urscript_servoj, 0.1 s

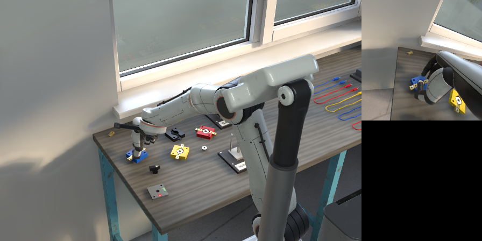R joints -13 23 108 -62 22 89, 720 120 24, 14 18 -97, 89 -45 4, 10, tips 25 44 155, 25 89 156, 9 62 104, -14 57 93, -30 55 84. Torso joints 348. Base. Camera -514 642 1128, 70 -41 -59, -50 -86 0
servoj([-0.2271, 0.4019, 1.8848, -1.0907, 0.3790, 1.5481])
rq_move(236)
set_thumb([0.025, 0.044, 0.155])
set_index([0.025, 0.089, 0.156])
set_middle([0.009, 0.062, 0.104])
set_ring([-0.014, 0.057, 0.093])
set_little([-0.030, 0.055, 0.084])
set_torso([0.348])
set_base([0.000, 0.000, 0.0000])

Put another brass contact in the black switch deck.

servoj([-0.2270, 0.4299, 1.7835, -0.8949, 0.4381, 1.1803])
rq_move(238)
set_thumb([0.024, 0.045, 0.155])
set_index([0.025, 0.088, 0.156])
set_middle([0.009, 0.061, 0.105])
set_ring([-0.015, 0.057, 0.093])
